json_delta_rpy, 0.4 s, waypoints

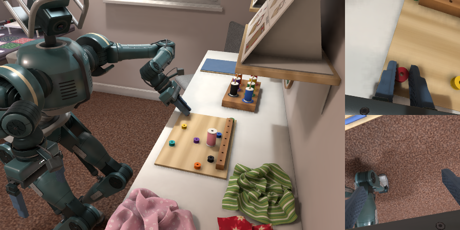R 336 -423 59, 0 0 -100, 0 -100 0, 110. L 500 152 30, 69 12 -71, 17 -99 0, 19. Base. Camera 793 -769 571, -31 81 -50, 93 37 3

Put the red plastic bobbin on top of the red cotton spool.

{"right": {"position": {"x": 0.1, "y": -0.3, "z": 0.1}}, "left": {"position": {"x": 19.0, "y": 48.0, "z": 42.6}, "rotation": {"roll": -0.1, "pitch": 0.0, "yaw": 0.1}, "grip": 0.12}, "base": {"forward": -0.1, "left": 0.0, "turn_left": 0.0}}
